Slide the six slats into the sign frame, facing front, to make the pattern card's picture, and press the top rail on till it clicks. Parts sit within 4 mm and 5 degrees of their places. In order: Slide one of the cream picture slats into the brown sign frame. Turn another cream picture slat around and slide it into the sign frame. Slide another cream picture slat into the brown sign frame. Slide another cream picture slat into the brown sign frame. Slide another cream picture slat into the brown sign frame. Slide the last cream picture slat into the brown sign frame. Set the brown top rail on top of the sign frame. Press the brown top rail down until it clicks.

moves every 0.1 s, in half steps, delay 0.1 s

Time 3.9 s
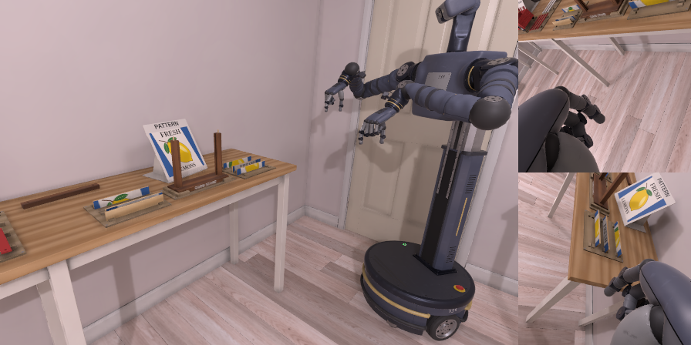C519 R592539622499600500409499458047t515504624i516587625m506544575r490540567l479539559e651521698 L611560525501600499598499518048t515497625i516411625m506456575r490460566l478461560e665522454

Rt500513500i500487500 L545514413500516498500t500488500i500512500
Rt500511500i500488500 L545512413500516498500t500490500i500512500e619454443
Rt500509500i500489500 L542512416502514498500t500491500i500512500
Rt500509500i500490500 L537512421502512500500t500491500i500512500
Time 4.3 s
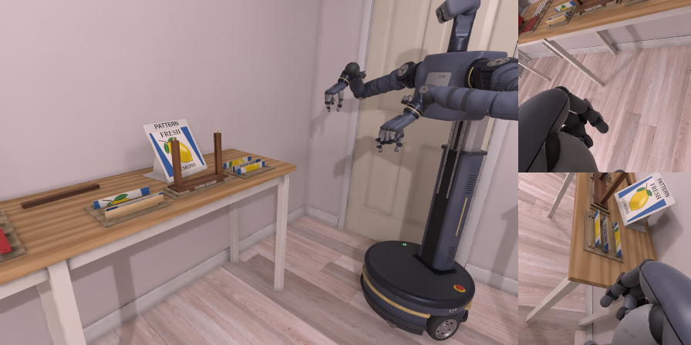C519 R592539622499600500409499458024t515519624i516571625m506544575r490540567l479539559e651521698 L620563506502600500600498506028t515483625i516426626m506456575r490460566l478461560e690515440

Rt500509500i499496500 L530510437500510500500t500490500i500505500
Rt500506500i500498500 L521506455500508498500t500489500i500505500
Rt500510498i501489497m500500498r500500498l500500499 L513504475t500490498i501512497m500500499r500500499l501499499
Rt500503500i500498500m500499500r500500499l500501500 L504502491t500497500i500503500r500500499l501499500
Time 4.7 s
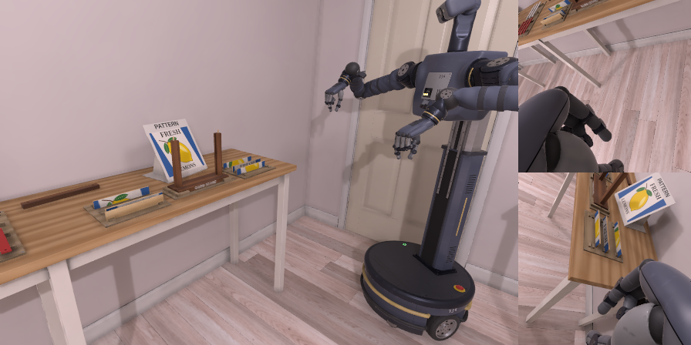C519 R593539622499600500409499458010t515529624i515564625m506544575r490540567l479539559e651521698 L628565492503600500600497498011t515472625i516436626m506456575r490460566l478461560e709507436

Rt501510497i501490497m500500499r500500499 Lt501491497i501509497l501500499
Rt502521492i503481492m500500497r500500497l500501498 Lt502481493i503516493m500500497r500500497l500500498
Rt500504499i500497499m500500499r500501500l500499500 Lt499501501i499496501m500500501r500500501l500501500
Rt499492503i498510503m500500501r500500501l500499501 Lr500500501l500500501 B503500504
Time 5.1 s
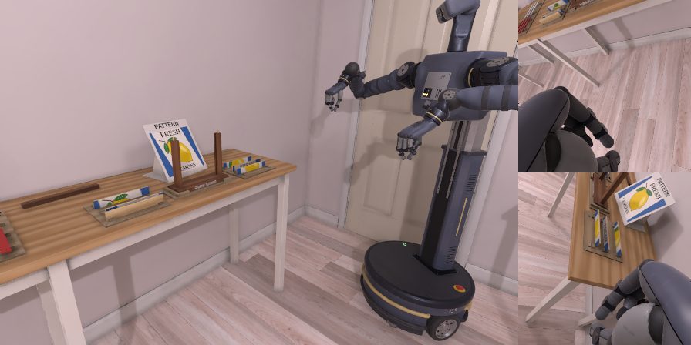C519 R592539622499600500409499458000t516540622i517552622m506544573r490540565l479540559e651521698 L628565491503600500600497498000t516461622i517448622m506456573r490460565l479461559e711506436

Rl500500501 Lm500500502 B511500513
Ri499507502r500500501l500500501 Lt500504501 B521500526
L495504495 B531501538
R491504494 B540502550
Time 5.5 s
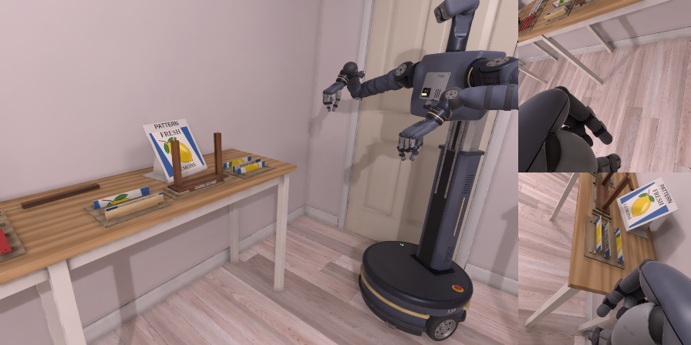C519 R587539617499600499411499455004t515533624i516560625m506544574r490540566l478539559e642521695 L628564487503600500600497502005t515467625i515440625m506456575r490460566l479461560e711506434

B548503559
L499502496 B554503565
B559504570
B561504574
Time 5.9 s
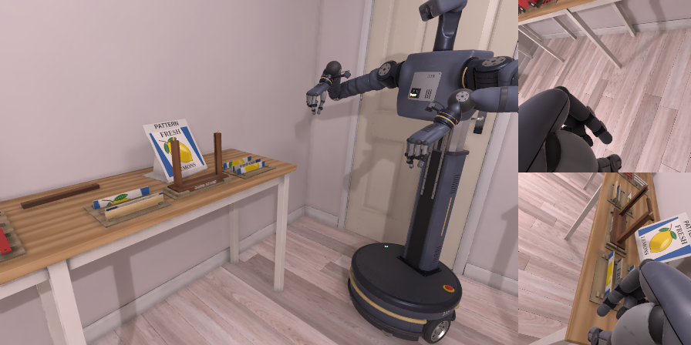C519 R562539587499600499420499440005t515532625i516561625m506544574r490540566l478539560e603521673 L625565466503600500598497519005t515468625i515439625m506456575r490460566l479461560e717506430

R499500496 B562504574
L502500498 B561504572
B557504570
B552503564
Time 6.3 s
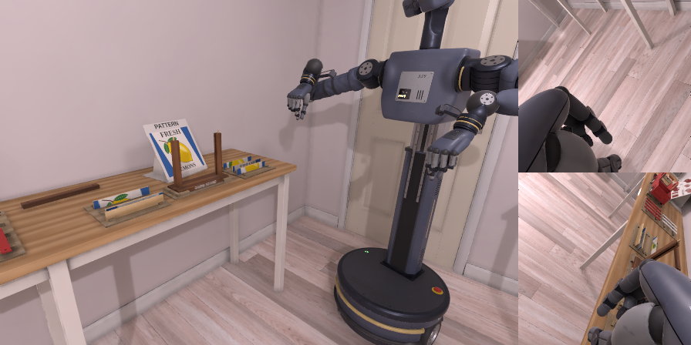C519 R538539542500600499436499423005t515532625i516561625m506544574r490540566l478539560e558521636 L627565439503600501591496541005t515468625i515439625m506456575r490460566l479461560e725506425

B546503554
L503498504 B538502545
R503498505 L501498504 B528502534
B518501521
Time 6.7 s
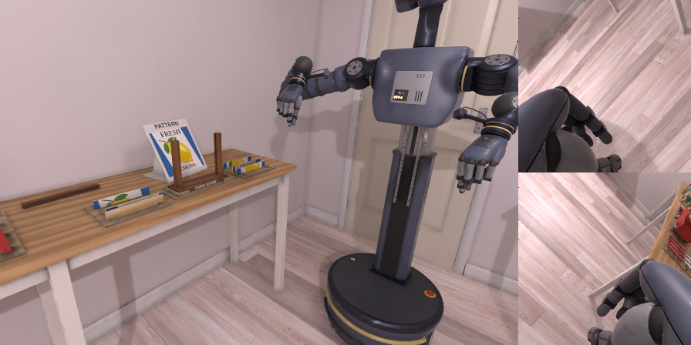C519 R527539505500600500450500413005t515532625i516561625m506544574r490540566l478539560e530521601 L633565419503600502582496556005t515468625i515439625m506456575r490460566l479461560e732506423

B508501508
R502496508 L501496506 B504501500
B508501497
B516501494
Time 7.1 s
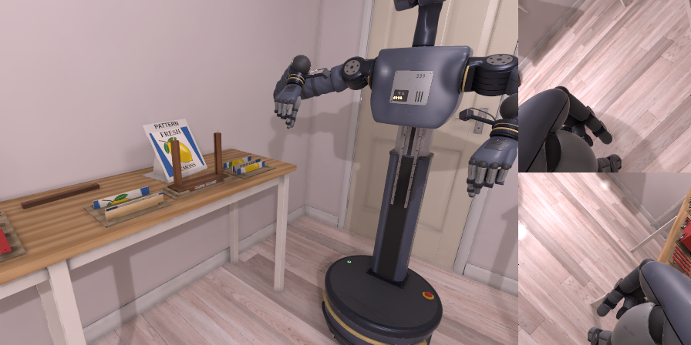C519 R525539497499600499453499412005t515532625i516561625m506544574r490540566l478539560e525521593 L634565415503600502580497559005t515468625i515439625m506456575r490460566l479461560e733506422

R496504493 B523500489
B530500484
B536500482
L498500500 B542500481
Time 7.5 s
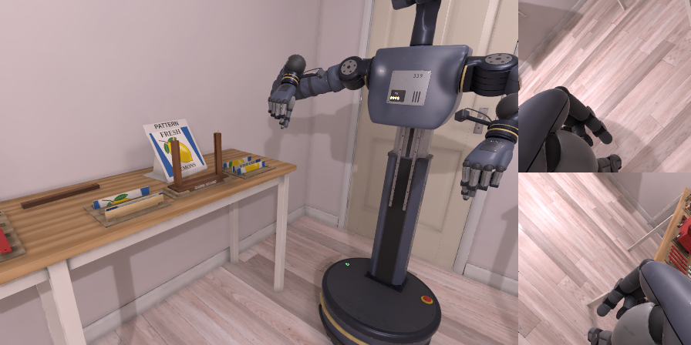C519 R518539492499600499451499413005t515532625i516561625m506544574r490540566l478539560e520521589 L625565408503600502582497558005t515468625i515439625m506456575r490460566l479461560e724506412

B548499477
R498502498 B553499474
B557499474
B561498473
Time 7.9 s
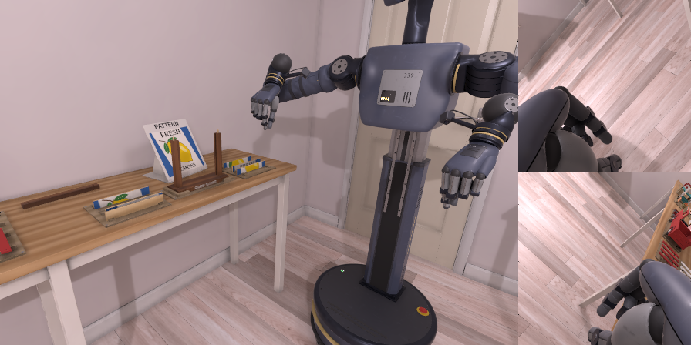C519 R503539485499600499446499416005t515532625i516561625m506544574r490540566l478539560e510520581 L604565394503600502585497553005t515468625i515439625m506456575r490460566l479461560e703506392

B565498470
B567498471
R498500500 B569498471
L498500500 B571497469
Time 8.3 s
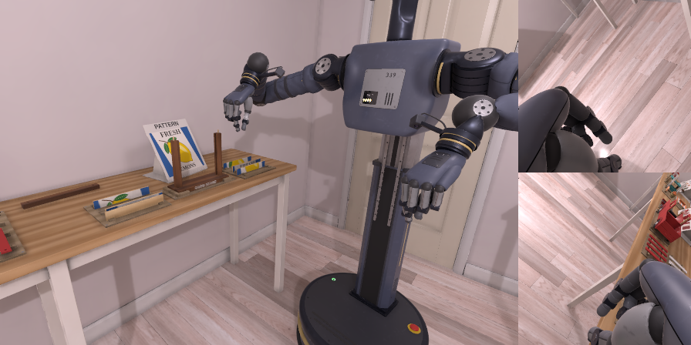C519 R477539475499600499439499421005t515532625i516561625m506544574r490540566l478539560e492520568 L570565375503600502589497545005t515468625i515439625m506456575r490460566l479461560e664506361

B572497469
B571497472
B570498473
B569498473
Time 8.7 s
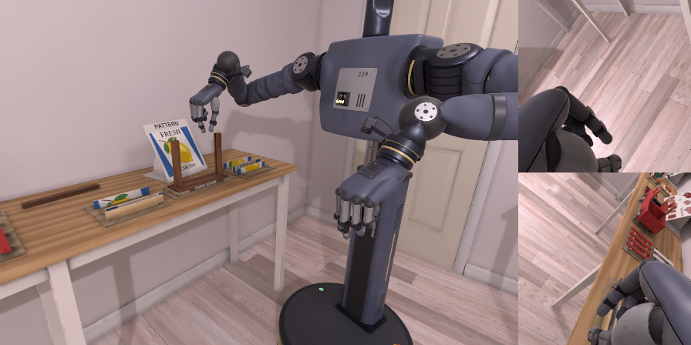C519 R455539468499600499432499426005t515532625i516561625m506544574r490540566l478539560e479520562 L538565361503600501593497537005t515468625i515439625m506456575r490460566l479461560e636506342

B567498473
B564498474
B561498477
B557498478
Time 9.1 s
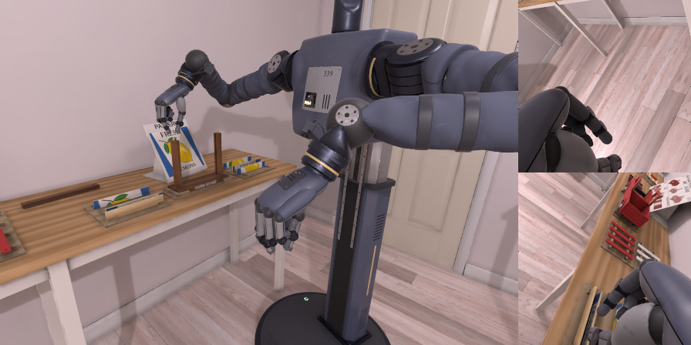C519 R430539463499600500426499432005t515532625i516561625m506544574r490540566l478539560e462520554 L504565349503600501596497529005t515468625i515439625m506456575r490460566l479461560e600506322

B552498480
B547499483
R502498500 L504498501 B541499486
B535499486
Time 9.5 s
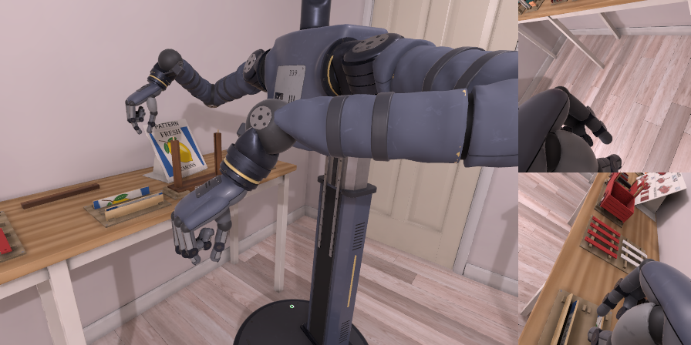C519 R410539460499600500422499437005t515532625i516561625m506544574r490540566l478539560e448520549 L477565341503600501597496523005t515468625i515439625m506456575r490460566l479461560e571506308

B529499488
B523499492
B515499496
B508499498
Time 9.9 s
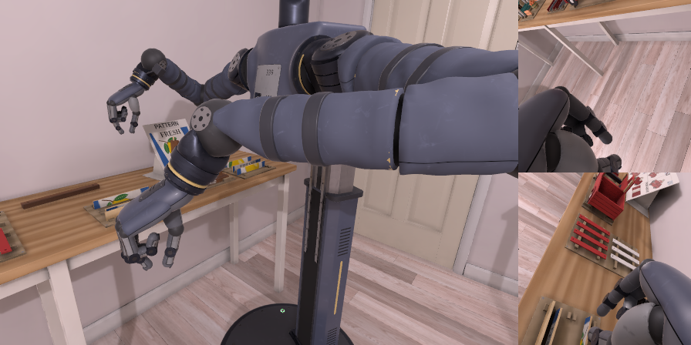C519 R398539459499600500420499440005t515532625i516561625m506544574r490540566l478539560e440521546 L461565338504600501598496519005t515468625i515439625m506456575r490460566l479461560e554506302

B503499497
B500499492
R502500502 B499499483
B500499473
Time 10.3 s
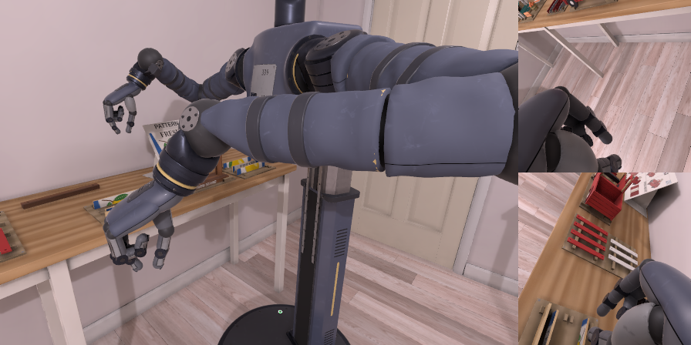C519 R397539459499600500419499441005t515532625i516561625m506544574r490540566l478539560e439521546 L459565337503600501598497518005t515468625i515439625m506456575r490460566l479461560e551506300

L496500501 B500499465
R498500502 B500499458
B500499450
L500500502 B500499444
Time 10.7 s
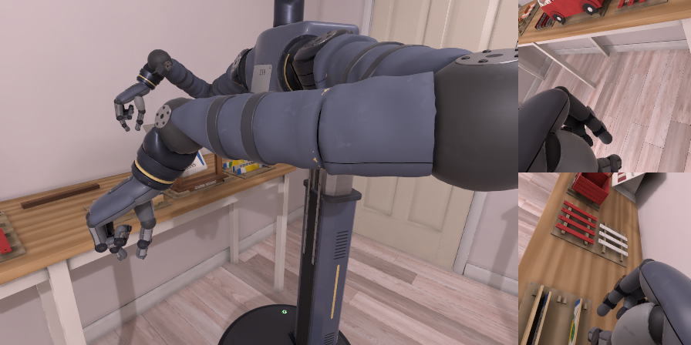C519 R400539472499600500414499449005t515532625i516561625m506544574r490540566l478539560e450520554 L448565345503600500600497508005t515468625i515439625m506456575r490460566l479461560e536506299

R500500502 B499499439
L500500502 B499499433
R500500502 B500499428
B500499424
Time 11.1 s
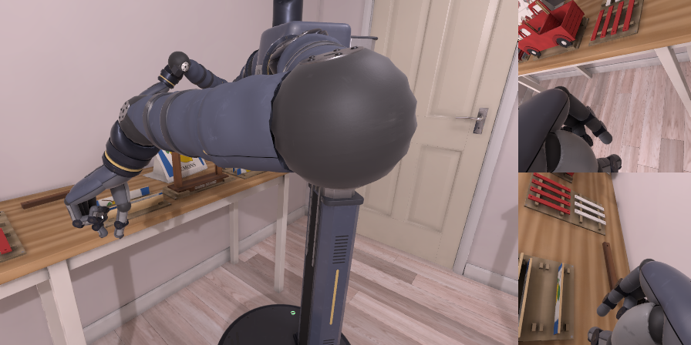C519 R408539495499600500406499466005t515532625i516561625m506544574r490540566l478539560e473520566 L432565361503600500599497490005t515468625i515439625m506456575r490460566l479461560e510506299

B499499422
B499499420
B500499419
R502500500 B500499419
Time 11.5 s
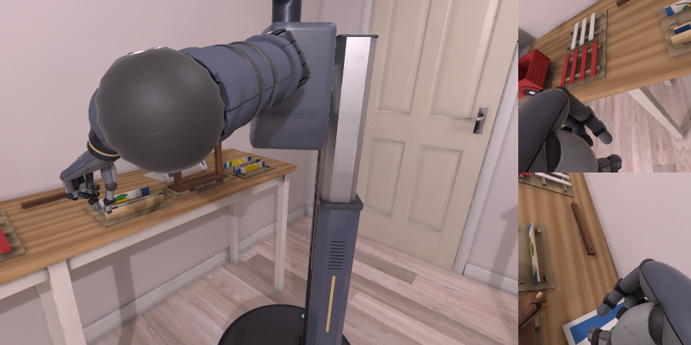C519 R425539522499600500401499489005t515532625i516561625m506544574r490540566l478539560e505520575 L416565386503600499594497466005t515468625i515439625m506456575r490460566l479461560e477506307

B499499421
B499499423
B499499425
B499499429
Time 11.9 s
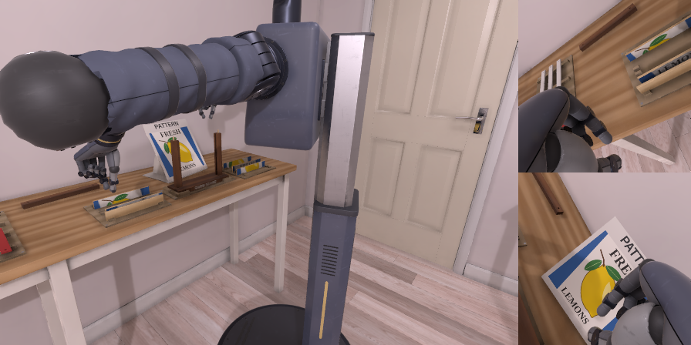C519 R448539544499600500401499514005t515532625i516561625m506544574r490540566l478539560e539520577 L406565414503600498583496445005t515468625i515439625m506456575r490460566l479461560e446506323

B499499434
B499499440
B499499447
B499499454
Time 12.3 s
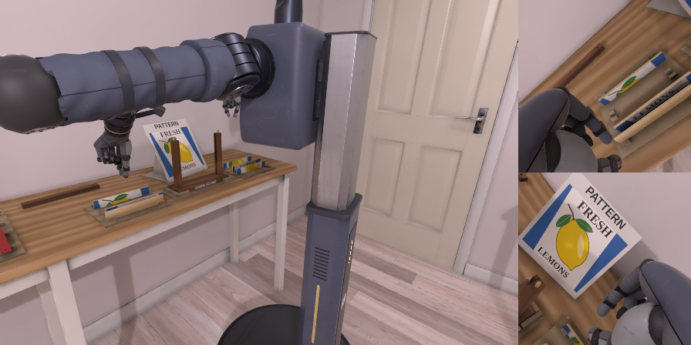C519 R471539558499600500406499534005t515532625i516561625m506544574r490540566l478539560e566520571 L404565439502600498570497429005t515468625i515439625m506456575r490460566l479461560e424506342

B499499461
B499499468
R498500498 L500500498 B499499477
B499499486
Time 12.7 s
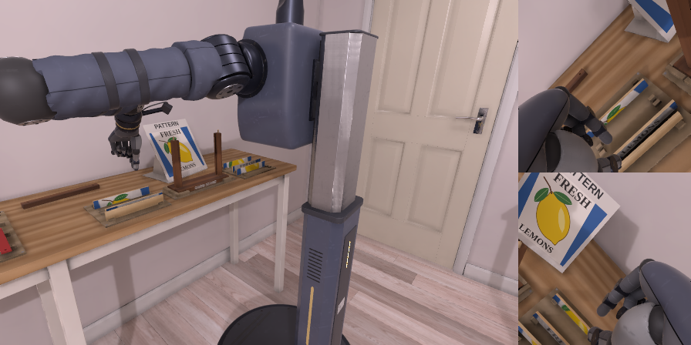C519 R486539564499600500411499545005t515532625i516561625m506544574r490540566l478539560e582520565 L405565455502600497561497421005t515468625i515439625m506456575r490460566l479461560e413506356

R498500498 L499500496
hold
hold
hold
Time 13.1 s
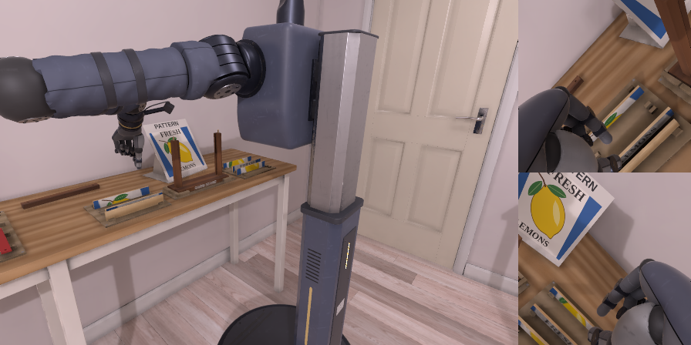C519 R489539565499600500412499548005t515532625i516561625m506544574r490540566l478539560e585521564 L405565457502600497559497419005t515468625i515439625m506456575r490460566l479461560e411506358

hold
R497516505500502500500 L490498510500498500500 B500500500
R491534508500504500500 L476498523500494500500
R486558513500508500500 L461506539500488500500
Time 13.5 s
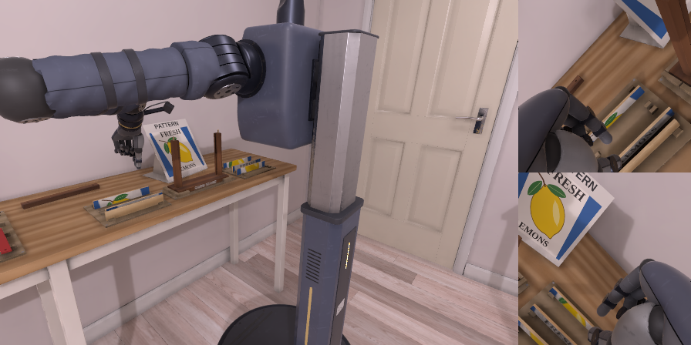C519 R489540565499600501412499548005t515532625i516561625m506544574r490540566l478539560e585521564 L405565458502600497559497420005t515468625i515439625m506456575r490460566l479461560e411507359

R483578518500512500500 L454518546502484502500
R485594515500512500500 L468548533502482502500
R492600510500514500500 L492576512502482502500t500497500i500501500
R504600499500514500500 L511584494502484502500t501493498i501505498m500501499r500500499l500500499
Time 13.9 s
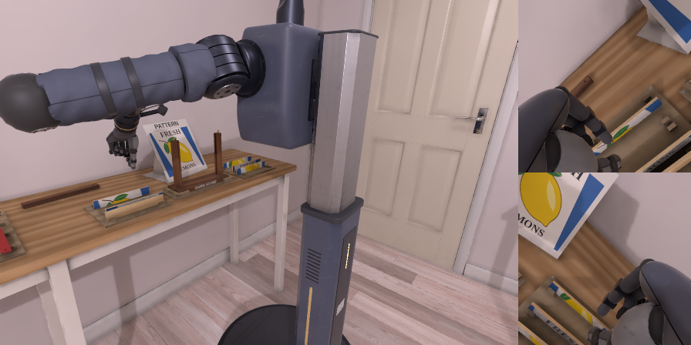C519 R485557568500600500416500554005t515532625i516561625m506544574r490540566l478539560e584529561 L396570466502600498568497427006t515468625i515439625m506456575r490460566l479461560e407513367

R514598489500514500500 L521576483502488502500t500498500i500501500r500499500l501500500
R521594483502512500500 L519556484500492502500r500500501l501500500
R523584481502510500500 L514538489i500498501r500500501l500500501
R517564484500508500500 L507520494m500500501
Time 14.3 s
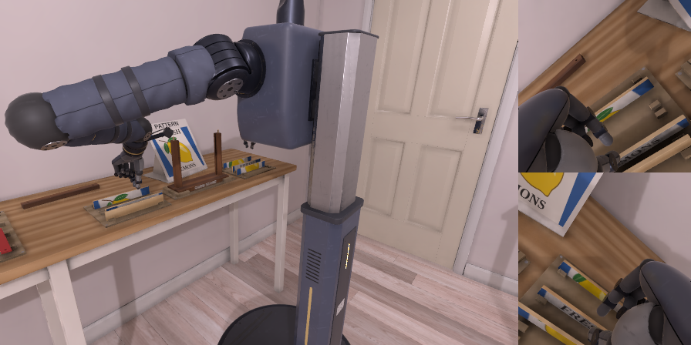C519 R488579567500600500422500563005t515532625i516561625m506544574r490540566l478539560e588536555 L399586464501600500574499433001t515465624i516441625m506457574r490460566l479461559e408520368

R512542489500506500500
R507520494 L500500500
hold
hold
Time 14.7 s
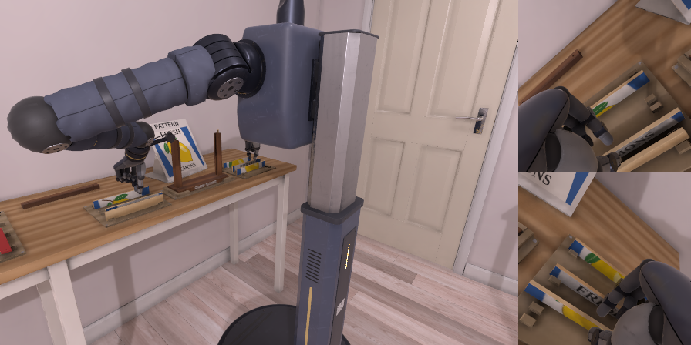C519 R491589564500600500425500566005t515532625i516561625m506544574r490540566l478539560e590539551 L400589463501600499575499433002t515466625i516441625m506457575r490460566l479461560e408521368

L493512508500498500500
L486522513e495510515
L488528511e495508515
L491526508500500502500
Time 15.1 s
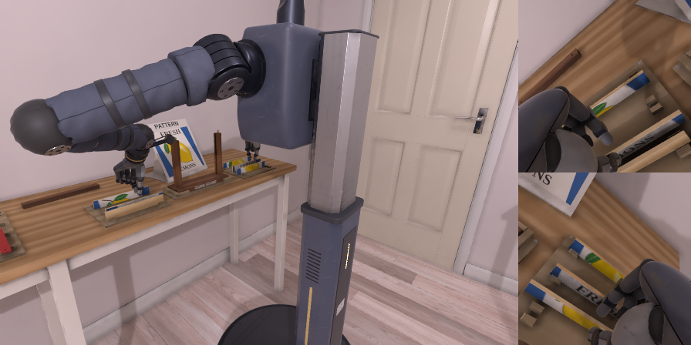C519 R491589564500600500425500566005t515532625i516561625m506544574r490540566l478539560e590540551 L399591464501600499575499434002t515466625i516441625m506457575r490460566l479461560e408522370

R500500500 L496524503
L500522500
L500516500
L498508502
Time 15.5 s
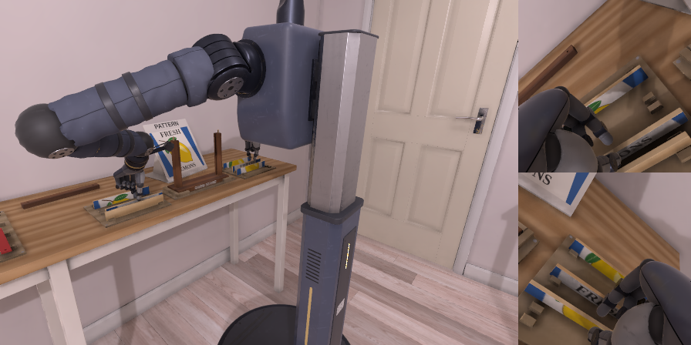C519 R491589564500600500425500566005t515532625i516561625m506544574r490540566l478539560e590540551 L398597465500600499575499434002t515466625i516441625m506457575r490460566l479461560e408524372

L498504502
L498504500
hold
L502502498
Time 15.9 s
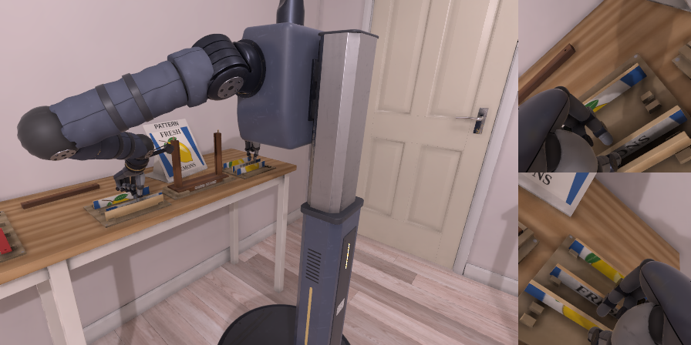C519 R490589564500600500425500566005t515532625i516561625m506544574r490540566l478539560e590540551 L397598466500600500575499434002t515466625i516441625m506457575r490460566l479461560e408525372

L502502500t500494499i500503500
Li500504500
Lt500494500i500504500
Lt500501500
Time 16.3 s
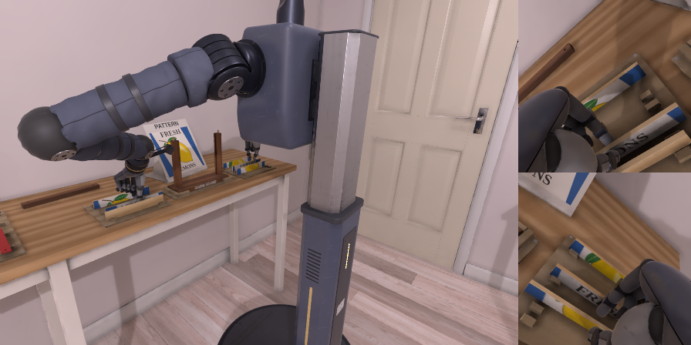C519 R491589564500600500425500566005t515532625i516561625m506544574r490540566l478539560e590540551 L397598466500600500575499434000t515462624i516442626m506457575r490460566l479461560e408525372

Lt500499499i500503499m500500498r500500498l500500499
Lt500498499m500500497l500500498
Lt500495499i500503499r500500497l501500497
Lm500500498
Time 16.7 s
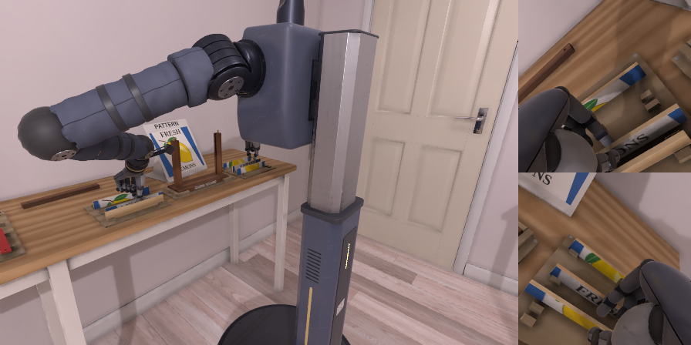C519 R491589564500600500425500566005t515532625i516561625m506544574r490540566l478539560e590540551 L397598466500600500575499434000t515462624i516444625m506457573r490460565l478461559e408525372

Lm500500498r500499498
L500498500i501504499l500499499
L500482500
L500464500
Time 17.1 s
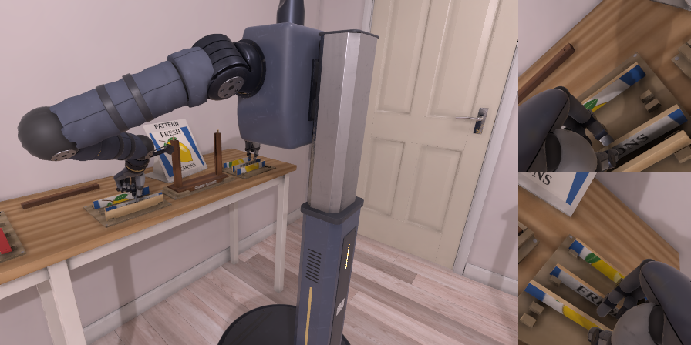C519 R491589564500600500425500566005t515532625i516561625m506544574r490540566l478539560e590540551 L397598466500600500575499434000t515461624i516444626m506456571r490459563l479461557e408525372

L500448500
L500434500
L499424504
L498418511
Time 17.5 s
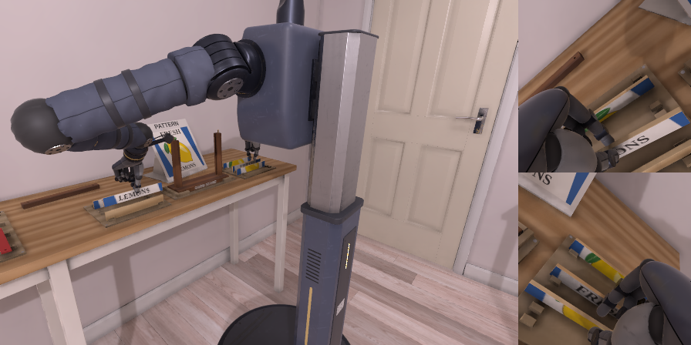C519 R491589564500600500425500566005t515532625i516561625m506544574r490540566l478539560e590540551 L397587466500600500575500434000t515461625i516444626m506457570r490459562l479460556e407521370

L495408513498498500500
L495398515e483464516
L496394519498498502500
L498394521
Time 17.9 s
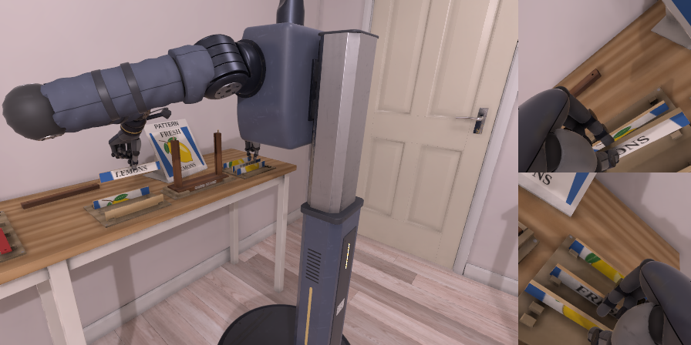C519 R490589564500600500425500566005t515532625i516561625m506544574r490540566l478539560e590540551 L396567468500600499576500435000t515461625i516444626m506457570r490459562l479460556e405515372

L508402531498498502500
L521412543
L539434559498498500500
L556460574
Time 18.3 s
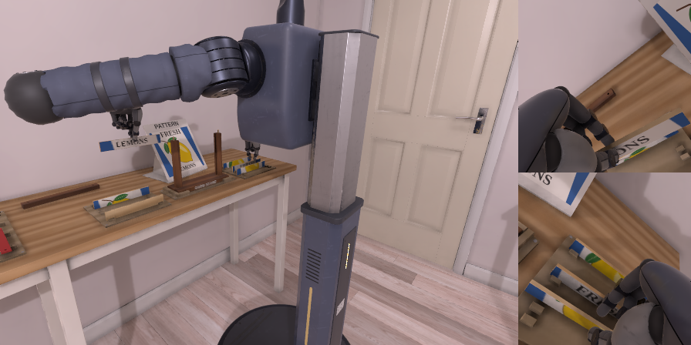C519 R491589564500600500425500566005t515532625i516561625m506544574r490540566l478539560e590540551 L398546475498600499577501436000t515461625i516444626m506457570r490459562l479460556e400510381

L568484580e484502620
L574498579t502496499i500503499e494502620
L574504579500500502500e504506620
L574504579
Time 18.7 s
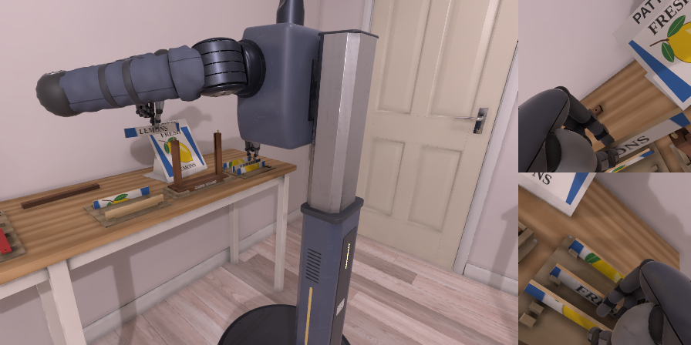C519 R490589564500600500425500566005t515532625i516561625m506544574r490540566l478539560e590540551 L412541492498600497577500436000t515461625i516444626m506457570r490459562l479460556e396511407

L574506579e522502616
L573506577e527482609
L571504575500500500500e527456599
L563502569e533460589
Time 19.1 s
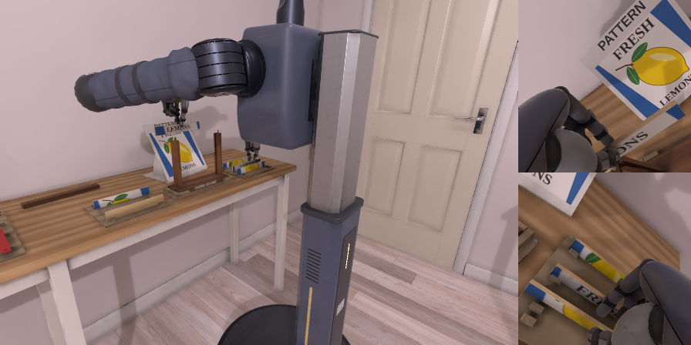C519 R490589564500600500425500566005t515532625i516561625m506544574r490540566l478539560e590540551 L428542509497600497577501437000t516461625i516444626m506457570r490459562l479460556e399510432

L547502551500498500500e530480567
L533502532
L515502515
hold
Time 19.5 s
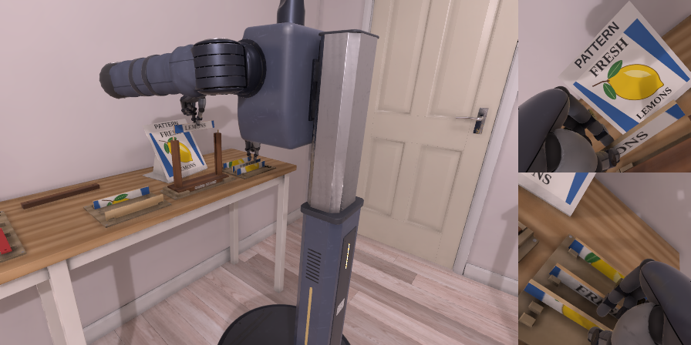C519 R491589565500600500425500566005t515532625i516561625m506544574r490540566l478539560e590540551 L439542521497600497578500437000t516461625i516444626m506457570r490459562l479460556e405504447

hold
Lt500496499
L500500500500502502500
L502508500503504504500
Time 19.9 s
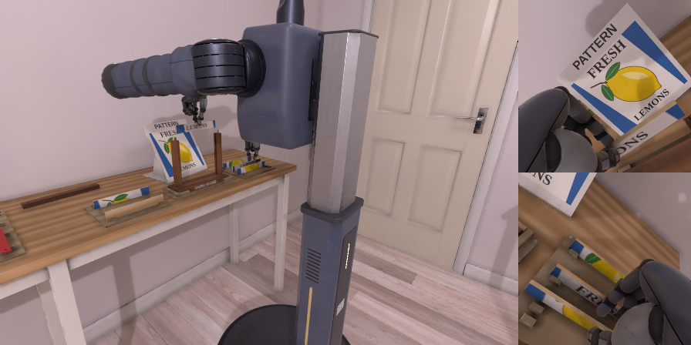C519 R490589564500600500425500566005t515532625i516561625m506544574r490540566l478539560e590540551 L439542522497600497578500437000t516461625i516444626m506457570r490459562l479460556e406504448

L504516497506506507500
L503520495508508507500
L503520495508508507500
L502516498503506505500
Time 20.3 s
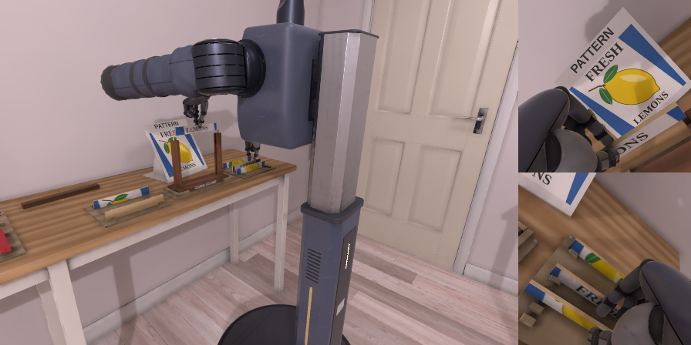C519 R491589564500600500425500566005t515532625i516561625m506544574r490540566l478539560e590540551 L439545522493600501575506434000t515461625i516444626m506457570r490459562l479460556e405506447

L500510500
L500508500500500500500
L500508500
L500510500
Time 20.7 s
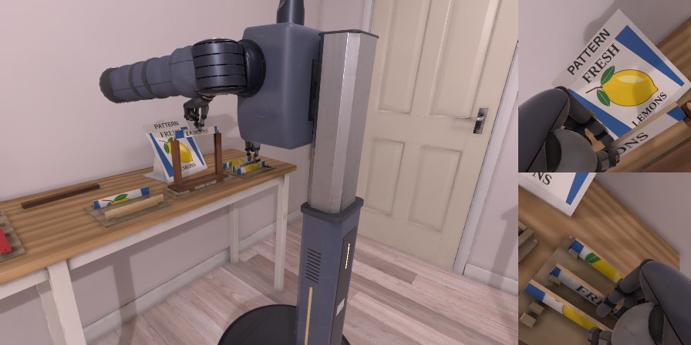C519 R491589564500600500425500566005t515532625i516561625m506544574r490540566l478539560e590540551 L439548522490600502573509432000t515461625i516444626m506457570r490459562l479460556e405507446

L500512500
hold
L500502500
hold
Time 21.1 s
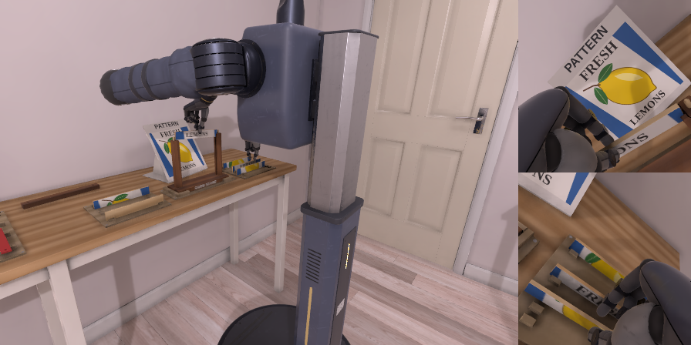C519 R491589564500600500425500566005t515532625i516561625m506544574r490540566l478539560e590540551 L439550522491600502573509432000t515461625i516444626m506457570r490459562l479460556e405509446

hold
L500488500
L500478500
L502480500
L502490498
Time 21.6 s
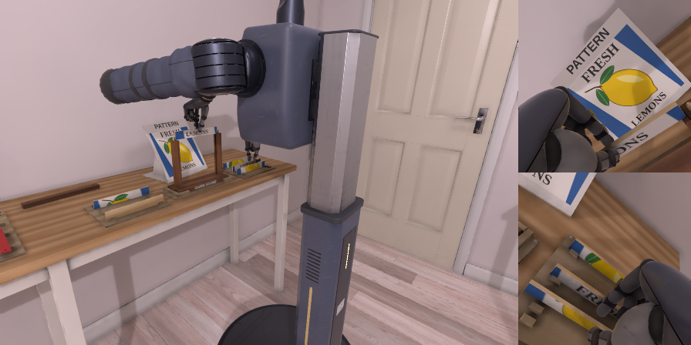C519 R490589564500600500425500566005t515532625i516561625m506544574r490540566l478539560e590540551 L439548522491600503573509432000t515461625i516444626m506457570r490459562l479460556e405508446

hold
L498498500
hold
hold
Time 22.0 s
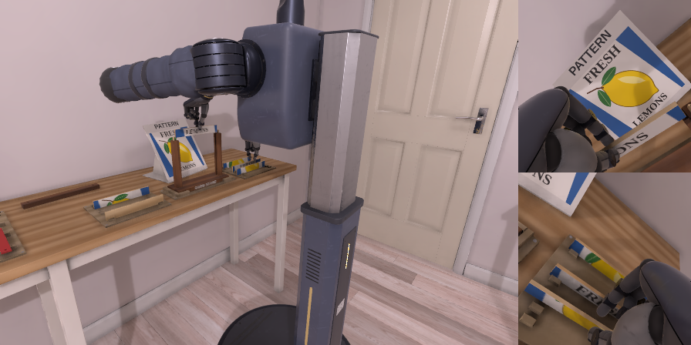C519 R491589564500600500425500566005t515532625i516561625m506544574r490540566l478539560e590540551 L440547522491600502573509432000t515461625i516444626m506457570r490459562l479460556e405507446

L502500500502498500500
L502502498502496498500
L502504498
L500506498
